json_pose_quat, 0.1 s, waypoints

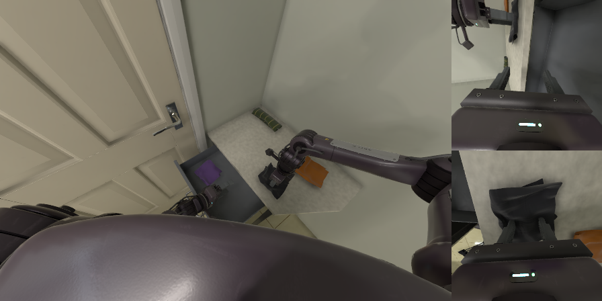R 420 -182 815, 0 0 -100, 81 -59 0, 50. L 351 36 819, 66 -66 -34, -24 24 -94, 70. Base. Head 9 57. Camera 122 11 1487, 53 8 -84, 15 -99 0
{"right": {"position": [0.420, -0.182, 0.815], "rotation": [0.002, -0.891, -0.454, -0.001], "gripper": 0.050}, "left": {"position": [0.351, 0.036, 0.819], "rotation": [0.219, -0.314, 0.757, -0.530], "gripper": 0.070}, "base": [0.000, 0.000, 0.000], "head": [0.152, 0.998]}

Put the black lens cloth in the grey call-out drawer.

{"right": {"position": [0.433, -0.170, 0.814], "rotation": [0.002, -0.861, -0.509, 0.000], "gripper": 0.049}, "left": {"position": [0.351, 0.037, 0.820]}, "base": [0.000, 0.000, 0.001], "head": [0.163, 0.988]}
